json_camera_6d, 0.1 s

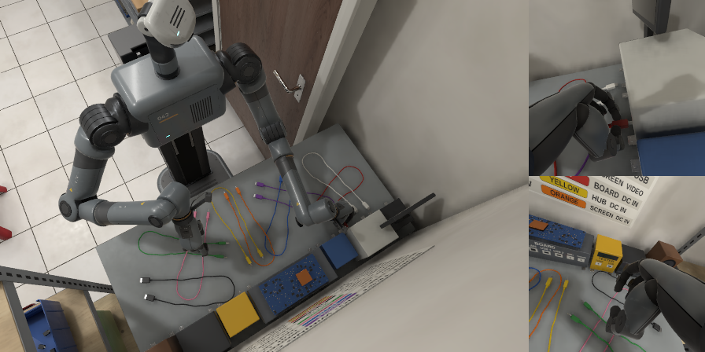R -201 208 1130, 11 26 96, 13 95 -27, 13, tips 17 26 108, 26 66 109, 6 44 75, -13 40 67. L 310 184 1350, 15 64 76, -68 62 -39, 0, tips 16 -34 108, 25 -56 110, 6 -45 64, -14 -43 56. Base. Camera 1342, 7 -35 -93
{"right": {"position": [-0.201, 0.208, 1.130], "rotation": [0.985, -0.157, -0.073, 0.131, 0.953, -0.274], "gripper": 0.013, "thumb": [0.017, 0.026, 0.108], "index": [0.026, 0.066, 0.109], "middle": [0.006, 0.044, 0.075], "ring": [-0.013, 0.040, 0.067]}, "left": {"position": [0.310, 0.184, 1.350], "rotation": [0.713, 0.458, -0.530, -0.684, 0.619, -0.386], "gripper": 0.000, "thumb": [0.016, -0.034, 0.108], "index": [0.025, -0.056, 0.110], "middle": [0.006, -0.045, 0.064], "ring": [-0.014, -0.043, 0.056]}, "base": [0.000, 0.000, 0.000]}

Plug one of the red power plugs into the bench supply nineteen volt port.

{"right": {"position": [-0.200, 0.209, 1.130], "rotation": [0.985, -0.156, -0.073, 0.131, 0.953, -0.273], "gripper": 0.013, "thumb": [0.017, 0.026, 0.108], "index": [0.026, 0.066, 0.109], "middle": [0.006, 0.044, 0.075], "ring": [-0.013, 0.040, 0.067]}, "left": {"position": [0.312, 0.186, 1.348], "rotation": [0.712, 0.457, -0.533, -0.685, 0.618, -0.386], "gripper": 0.000, "thumb": [0.024, -0.060, 0.090], "index": [0.023, -0.031, 0.088], "middle": [0.006, -0.045, 0.064], "ring": [-0.013, -0.043, 0.056]}, "base": [0.000, 0.000, 0.000]}
